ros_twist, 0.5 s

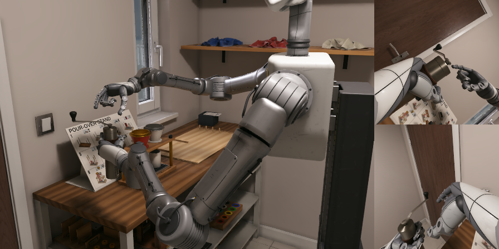R 724 -54 1256, -7 76 -65, 92 30 25, 50, tips 11 5 134, 16 96 136, 7 47 80, -10 44 71. L 688 -14 1166, 34 -92 20, -91 -37 -17, 0, tips 18 -41 121, 22 -46 100, 6 -33 91, -9 -28 80. Base. Camera 35 1105 1564, 30 -91 -27, -95 -31 -1

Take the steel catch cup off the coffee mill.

right_twist: {linear: {x: -0.052, y: -0.010, z: -0.132}, angular: {x: 0.65, y: 0.17, z: -0.19}}
right_gripper: {position: 0.050}
right_thumb: {thumb_x: 0.000, thumb_y: 0.000, thumb_z: 0.000}
right_index: {index_x: 0.000, index_y: 0.000, index_z: 0.000}
right_middle: {middle_x: 0.000, middle_y: 0.000, middle_z: 0.000}
right_ring: {ring_x: 0.000, ring_y: 0.000, ring_z: 0.000}
left_twist: {linear: {x: 0.000, y: 0.000, z: 0.000}, angular: {x: 0.00, y: 0.00, z: 0.00}}
left_gripper: {position: 0.000}
left_thumb: {thumb_x: -0.001, thumb_y: 0.003, thumb_z: 0.003}
left_index: {index_x: 0.000, index_y: 0.000, index_z: 0.000}
left_middle: {middle_x: 0.000, middle_y: 0.000, middle_z: 0.000}
left_ring: {ring_x: 0.000, ring_y: 0.000, ring_z: 0.000}
cmd_vel: {linear: {x: 0.000, y: 0.000}, angular: {z: 0.000}}
